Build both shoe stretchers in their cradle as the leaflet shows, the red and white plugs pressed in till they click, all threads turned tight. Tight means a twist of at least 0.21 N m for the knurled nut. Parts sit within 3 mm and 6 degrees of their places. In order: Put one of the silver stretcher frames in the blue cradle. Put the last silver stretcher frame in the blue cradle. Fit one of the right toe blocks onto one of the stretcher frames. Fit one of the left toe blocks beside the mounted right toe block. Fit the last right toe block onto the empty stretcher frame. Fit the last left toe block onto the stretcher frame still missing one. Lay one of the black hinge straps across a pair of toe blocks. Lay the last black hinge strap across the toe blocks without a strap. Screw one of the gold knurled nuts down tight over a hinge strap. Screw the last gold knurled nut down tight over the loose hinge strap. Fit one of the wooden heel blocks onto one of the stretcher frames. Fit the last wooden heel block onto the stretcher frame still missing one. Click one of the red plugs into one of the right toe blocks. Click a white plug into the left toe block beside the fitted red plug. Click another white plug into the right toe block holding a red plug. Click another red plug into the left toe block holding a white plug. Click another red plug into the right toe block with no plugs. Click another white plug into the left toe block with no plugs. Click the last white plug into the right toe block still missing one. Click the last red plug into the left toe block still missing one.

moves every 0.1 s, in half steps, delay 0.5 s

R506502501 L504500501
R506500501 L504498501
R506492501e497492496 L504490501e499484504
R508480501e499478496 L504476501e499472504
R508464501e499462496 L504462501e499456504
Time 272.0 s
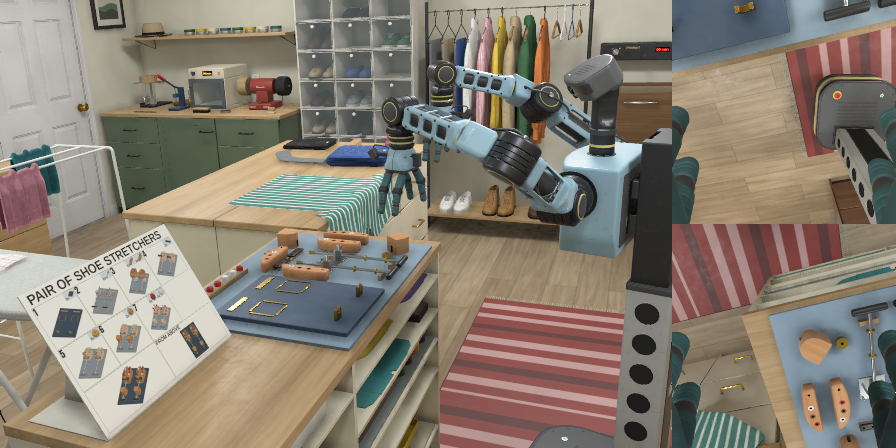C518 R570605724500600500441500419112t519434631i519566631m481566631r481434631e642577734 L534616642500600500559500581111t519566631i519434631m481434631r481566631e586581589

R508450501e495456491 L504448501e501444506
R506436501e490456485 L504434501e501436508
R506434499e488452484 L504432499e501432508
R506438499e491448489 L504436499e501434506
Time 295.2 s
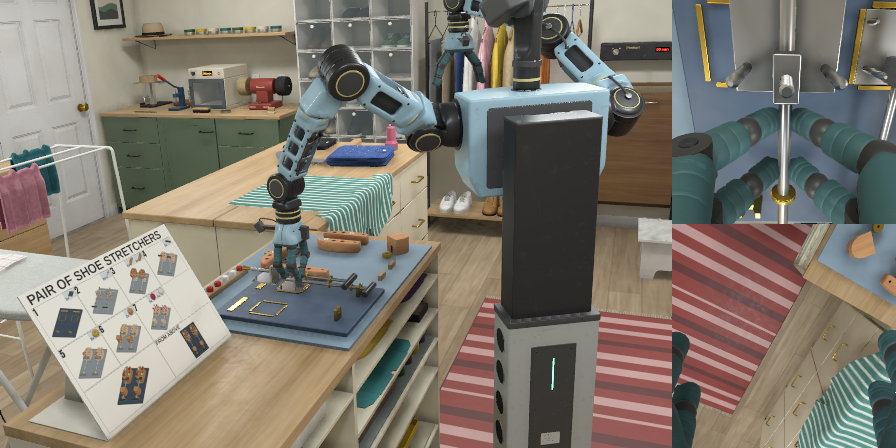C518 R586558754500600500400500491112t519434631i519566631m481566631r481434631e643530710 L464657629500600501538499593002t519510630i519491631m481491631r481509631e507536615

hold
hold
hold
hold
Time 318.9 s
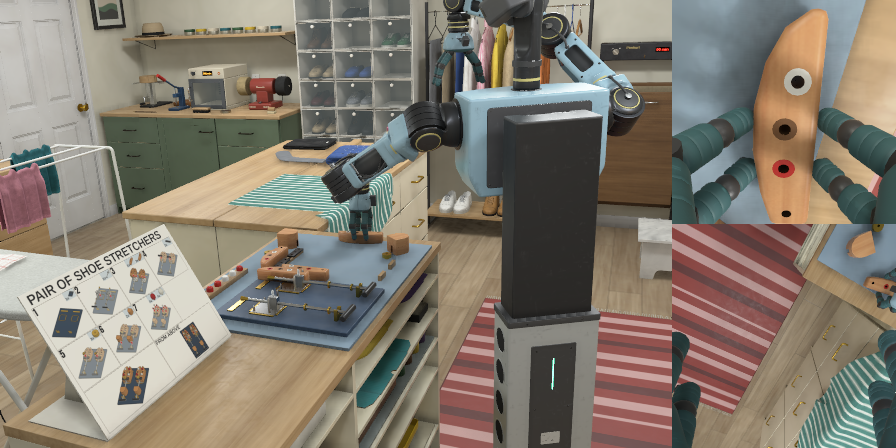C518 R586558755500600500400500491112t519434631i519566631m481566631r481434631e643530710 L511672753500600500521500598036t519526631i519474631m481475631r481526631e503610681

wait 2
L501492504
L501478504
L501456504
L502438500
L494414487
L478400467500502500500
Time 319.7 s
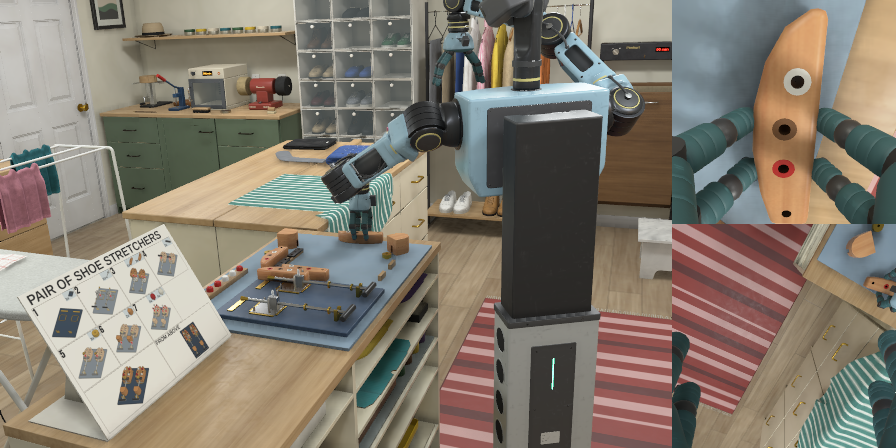C518 R586558755500600500400500491112t519434631i519566631m481566631r481434631e643530710 L511672753500600500521501598032t519525630i519476631m481476631r481524630e503610681

L451416429500504498500
L428446392498506498500
L411476363498508500500
L407490352498510500500
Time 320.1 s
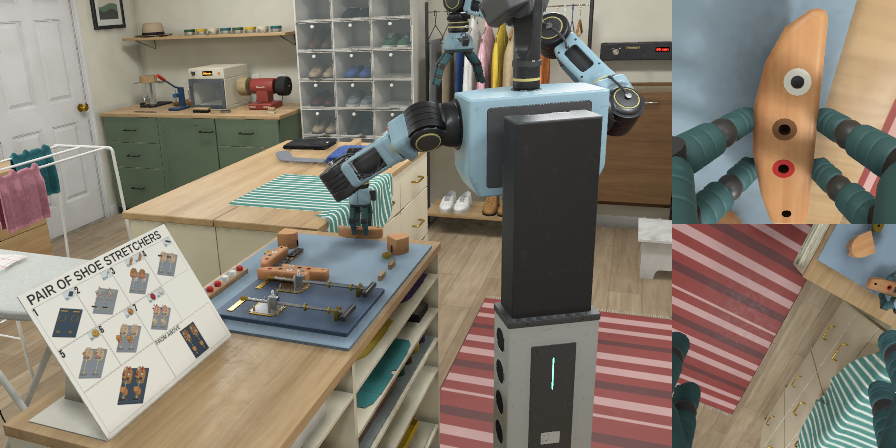C518 R586558755500600500400500491112t519434631i519566631m481566631r481434631e643530710 L511665753500600500521500598032t519525630i519476631m481476631r481524630e501608680

L409496349496512499500
L409496347
L407494347496508499500
L399494345496506499500
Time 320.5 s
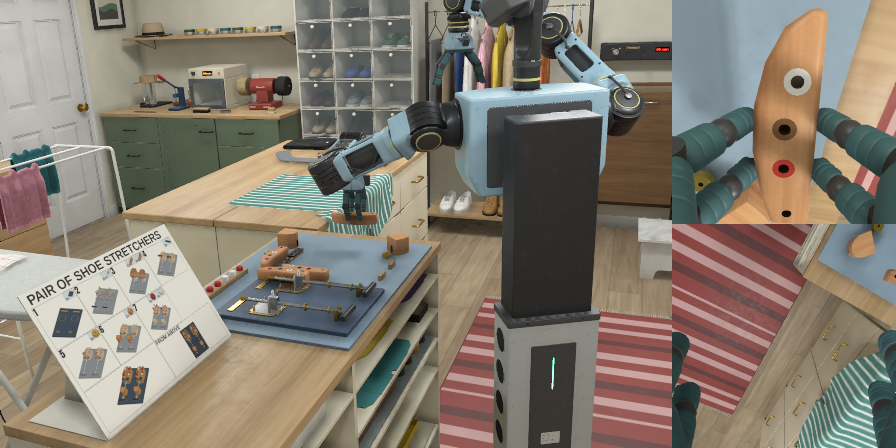C518 R586558755500600500400500491112t519434631i519566631m481566631r481434631e643530710 L501653738500600501523499597032t519525630i519476631m481476631r481524630e490597666

L394494343498504502500
L392496340498504502500
L394498339498506502500
L398500339498508502500
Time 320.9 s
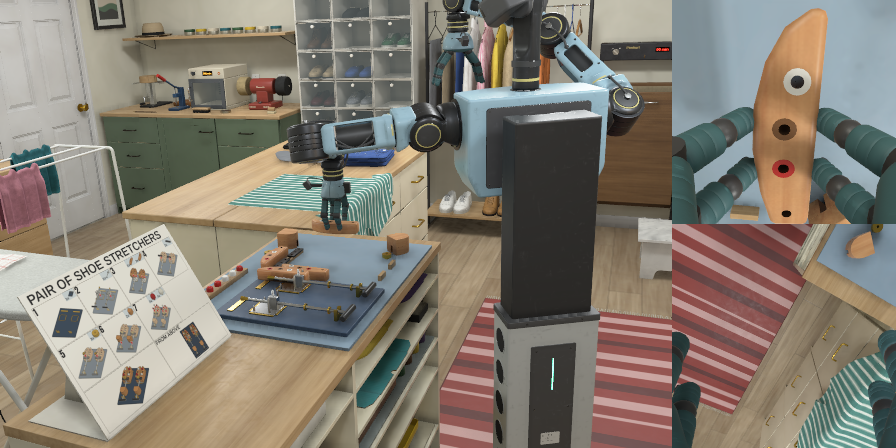C518 R586558755500600500400500491112t519434631i519566631m481566631r481434631e643530710 L487653714501600500530500596032t519525630i519476631m481476631r481524630e484562650

L400500341498508500500
L405500348498508502500
L426500375
L448502408498504502500
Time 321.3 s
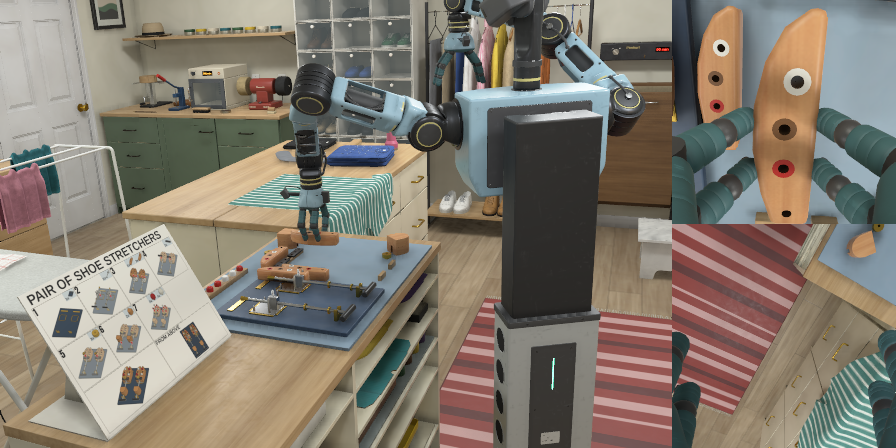C518 R586558755500600500400500491112t519434631i519566631m481566631r481434631e643530710 L471652689500600500532500595032t519525630i519476631m481476631r481524630e492542642

L471510448
L487516476
L497516494
hold
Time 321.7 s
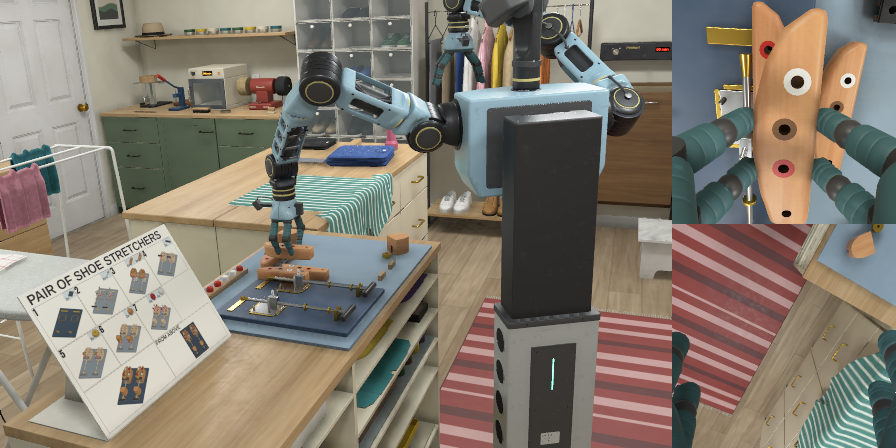C518 R586558755500600500400500491112t519434631i519566631m481566631r481434631e643530710 L457652667501600500536500593032t519525630i519476631m481476631r481524630e495539632

hold
hold
hold
hold
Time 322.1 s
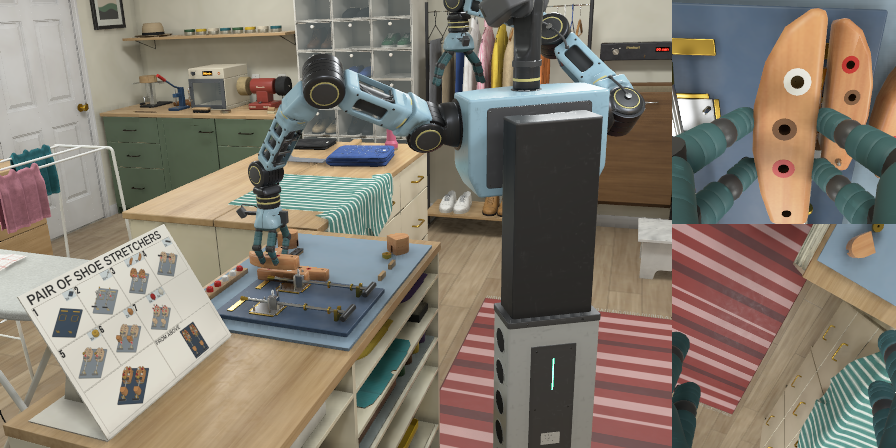C518 R586558755500600500400500491112t519434631i519566631m481566631r481434631e643530710 L452653658500600500537500593032t519525630i519476631m481476631r481524630e495541630

hold
L505498505
hold
hold
hold
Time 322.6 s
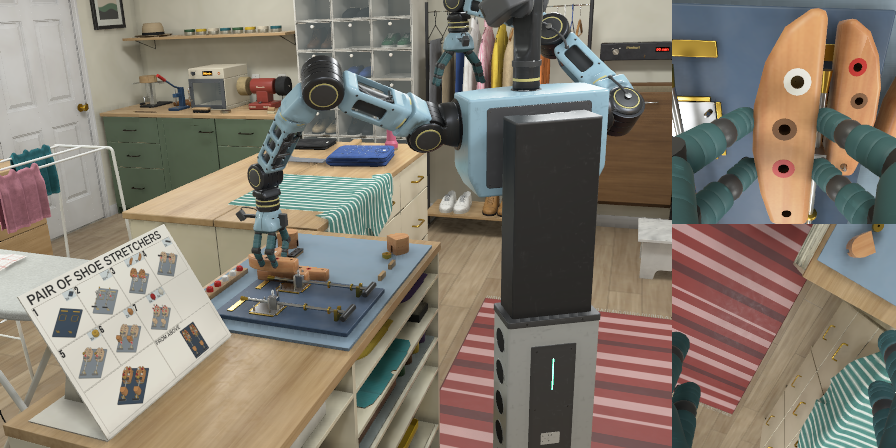C518 R586558755500600500400500491112t519434631i519566631m481566631r481434631e643530710 L452654658500600499537501593032t519525630i519476631m481476631r481524630e495541630

Lt500487496r500477491
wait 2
L505506509
L509510511
L508514513
L508516515498502500500
L506518513
L507518509
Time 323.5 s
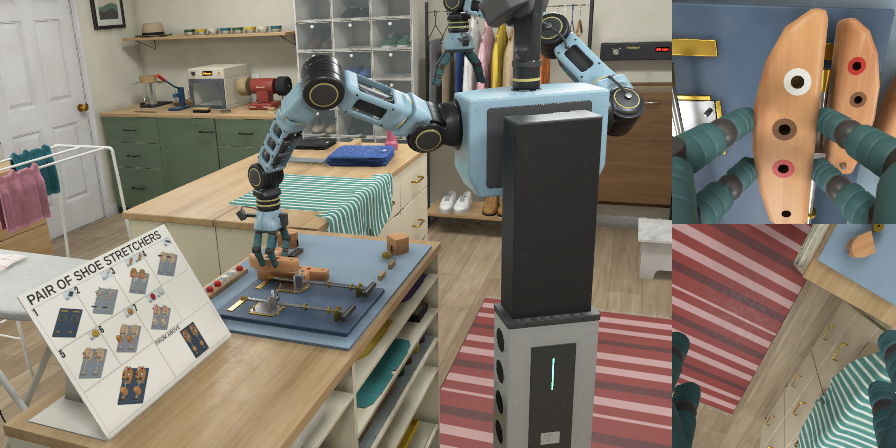C518 R586558755500600500400500491112t519434631i519566631m481566631r481434631e643530710 L452653658500600499537501593032t519525630i519476631m481476631r481524630e495541630

L505520507500500500500
L505522505
L505522505
L506520503
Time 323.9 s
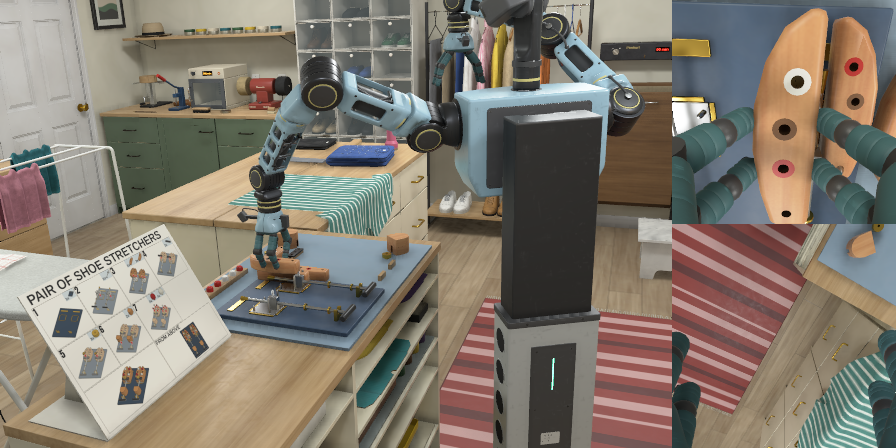C518 R586558755500600500400500491112t519434631i519566631m481566631r481434631e643530710 L452656659500600499537501593032t519525630i519476631m481476631r481524630e494542632

L504514503
hold
hold
hold
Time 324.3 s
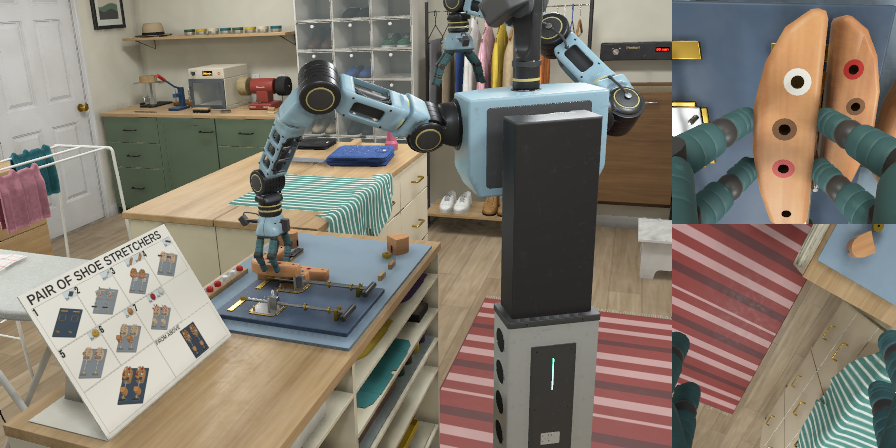C518 R586558755500600500400500491112t519434631i519566631m481566631r481434631e643530710 L453659660501600499538501593032t519525630i519476631m481476631r481524630e493544632

hold
L505508505
L505514505
L503520504498500502500
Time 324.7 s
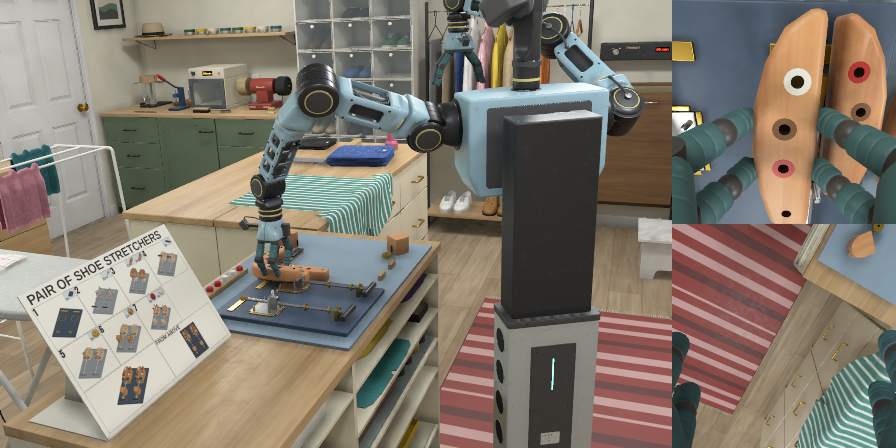C518 R586558755500600500400500491112t519434631i519566631m481566631r481434631e643530710 L453661659500600499538501593032t519525630i519476631m481476631r481524630e492545633

L503522504t500490498i500518494m500518494r500482494
Lt500497499i500506498m500506498r500494498
Lt500501500i500499500m500499500r500501500
Lt500502500i500497500m500497500r500502500
Li500498500m500498500
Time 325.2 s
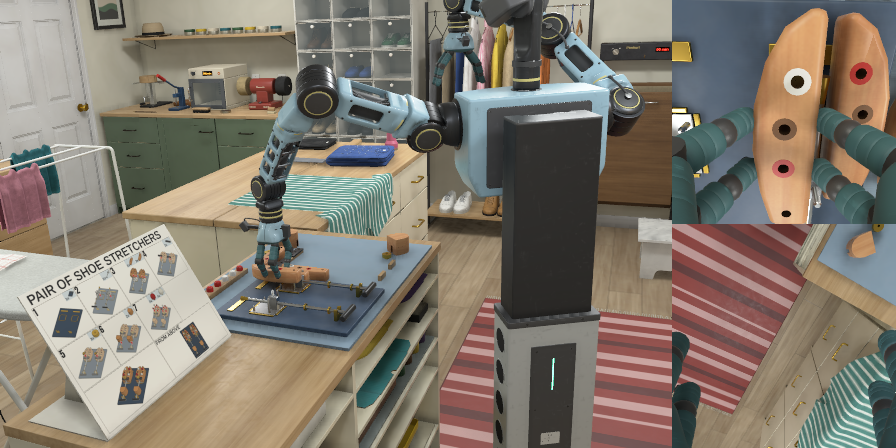C518 R586558755500600500400500491112t519434631i519566631m481566631r481434631e643530710 L453663660500600499538501593032t519525630i519476631m481476631r481524630e491546634

Lt500501500r500501500
Li500498500m500498500
Lr500501500
L503498504r500502500
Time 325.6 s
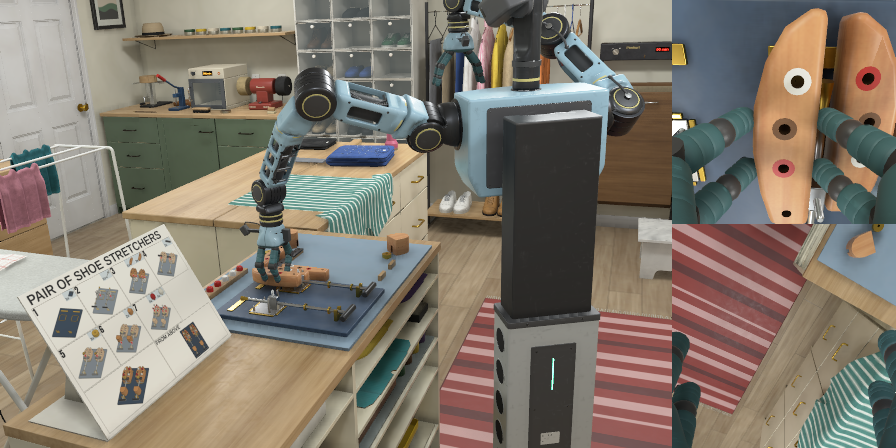C518 R586558755500600500400500491112t519434631i519566631m481566631r481434631e643530710 L453665660500600498538502592036t519527630i519474631m481474631r481526630e491547634

L506488503502500500500t500501500i500499500
L506476503502502498500t500501501r500501501
L509474505
L513478512502502500500i500501500
L523488523t500499500i500500501r500499500e502504486
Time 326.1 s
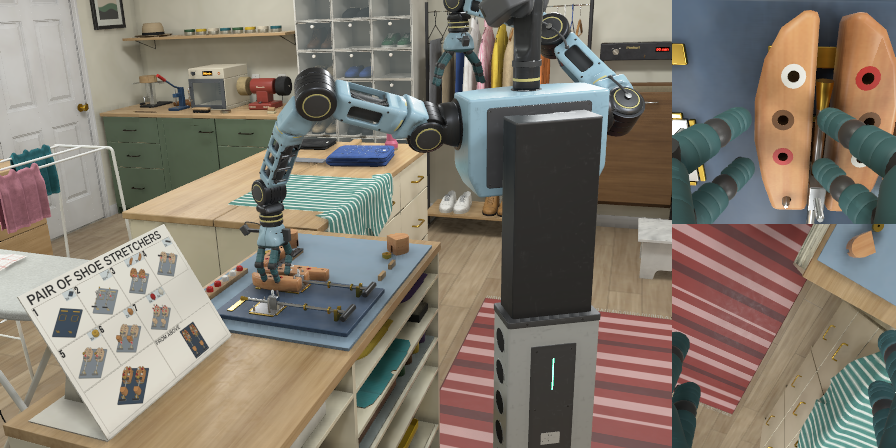C518 R586558755500600500400500491112t519434631i519566631m481566631r481434631e643530710 L453664660500600498538502593039t519528630i519472631m481472631r481528630e491547634

L534498533
L536510533
L529518526
L518522517i500500499
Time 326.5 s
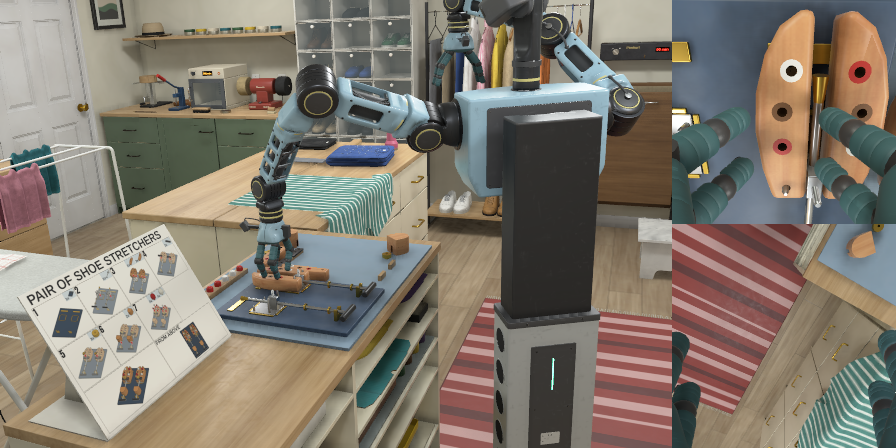C518 R586558755500600500400500491112t519434631i519566631m481566631r481434631e643530710 L453661660500600500539500592041t519529631i519472631m481472631r481529631e492545633

L511522510
L505516505
hold
L506496503
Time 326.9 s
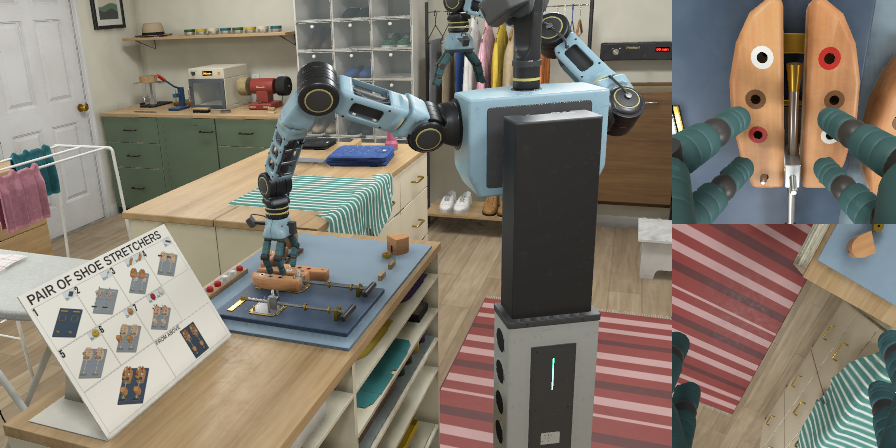C518 R586558755500600500400500491112t519434631i519566631m481566631r481434631e643530710 L458662664500600500539500592040t519528631i519472632m481472631r481528631e492544634

L503486506498502500500t500504500i500497500m500497500r500503500
L500478518498512500500r500504500
L495478538500528500500t500503500r500503500
L488484573500558500500
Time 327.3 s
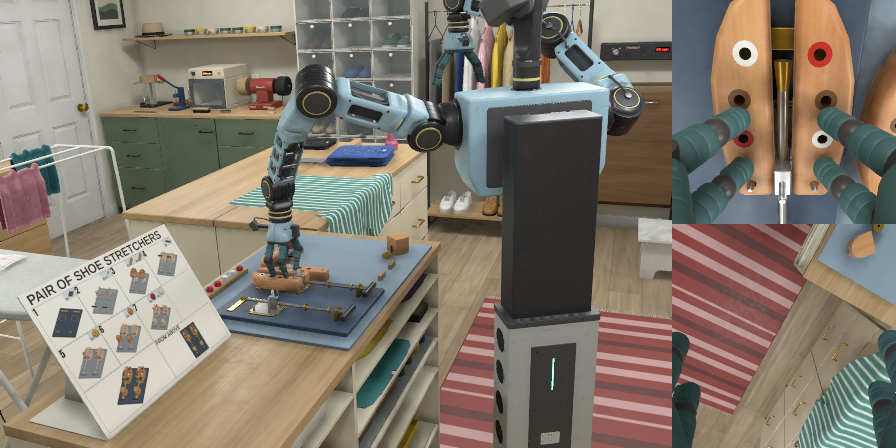C518 R586558755500600500400500491112t519434631i519566631m481566631r481434631e643530710 L458663665500600500539500592040t519528631i519472631m481472631r481528631e491546635

L480494606500588500500
L474498632500610500500
L471502643500620500500
L470502647500624500500
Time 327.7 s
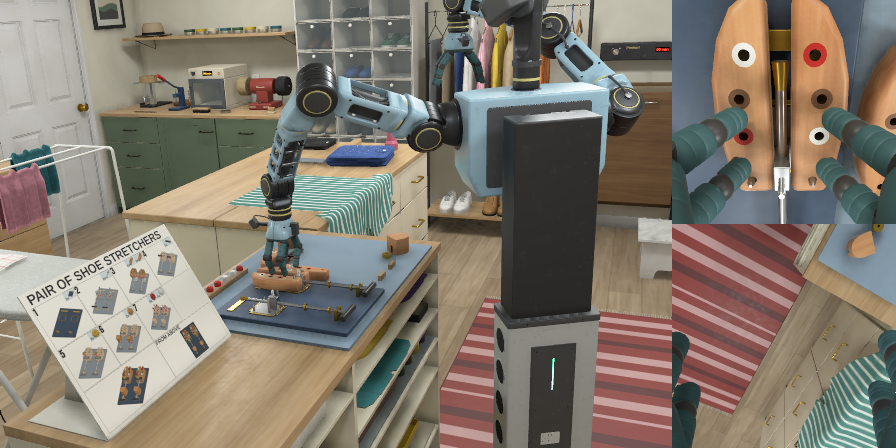C518 R586558755500600500400500491112t519434631i519566631m481566631r481434631e643530710 L457661667500600500547500589046t519531631i519469631m481469631r481531631e492545634

L470502647500624500500
L470500647502624502500
L473502644502620502500
L480508618502600502500
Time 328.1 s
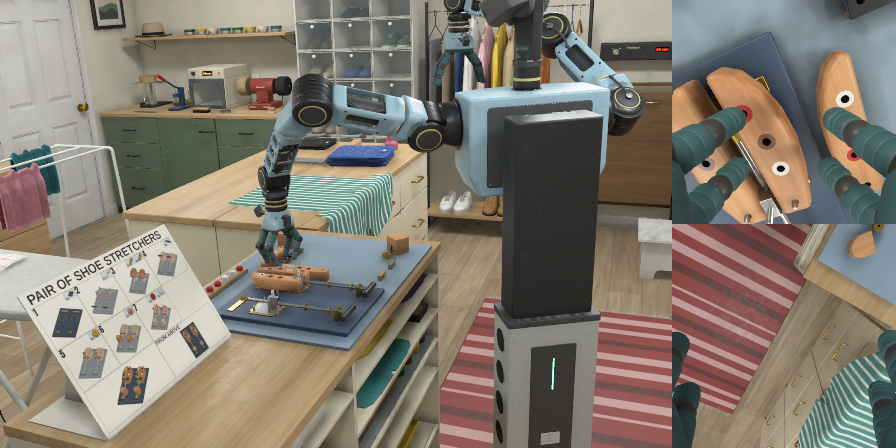C518 R586558755500600500400500491112t519434631i519566631m481566631r481434631e643530710 L453660683501600500583500556046t519531631i519469631m481469631r481531631e487555638

L486514587500574500500
L493522552500544502500
L499524526
L503520510
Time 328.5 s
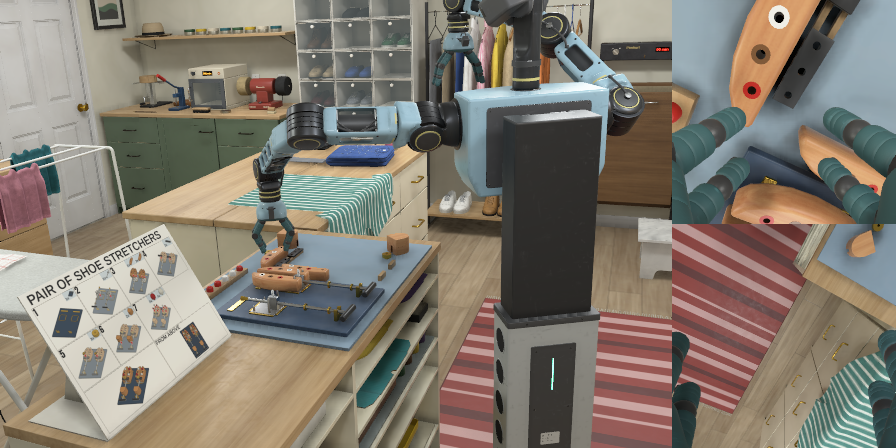C518 R586558755500600500400500491112t519434631i519566631m481566631r481434631e644530710 L447660706500600500600500493046t519531631i519469631m481469631r481531631e484571649

L503514504
hold
L504504503500500500500
hold
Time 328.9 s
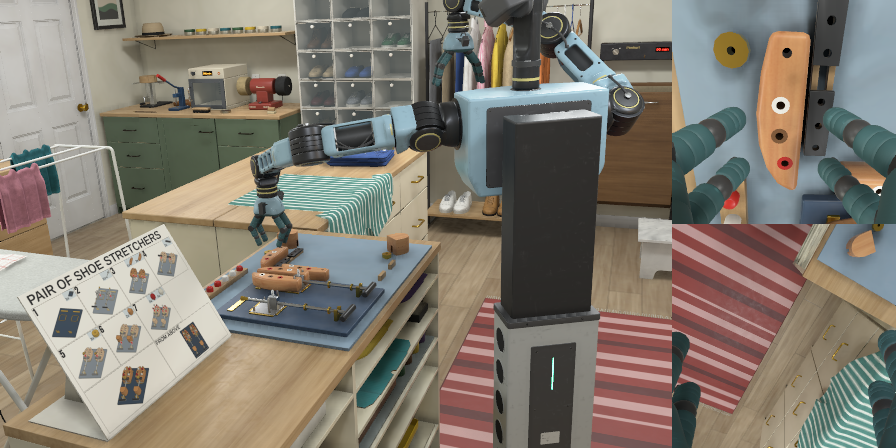C518 R586558755500600500400500491112t519434631i519566631m481566631r481434631e644530710 L445662716500600500592499462046t519531631i519469631m481469631r481531631e484582657

hold
L502510500
L502518500
L502526500
